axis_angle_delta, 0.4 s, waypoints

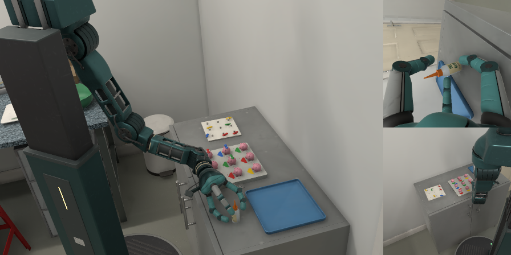R 8 -535 42, -40 -77 -50, 64 15 -75, 58, tips 0 -38 152, 32 18 152, -33 19 153. Base. Camera -816 -923 943, 72 44 -53, 46 -88 -11

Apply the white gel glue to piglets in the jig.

position: 0.0 0.0 -0.3; rotation: 0.53 -0.75 0.40 0.2; gripper: 4.9; thumb: 0.0 0.5 0.0; index: -0.5 -0.3 0.0; middle: 0.4 -0.3 0.0
base: 0.0 0.0 0.0
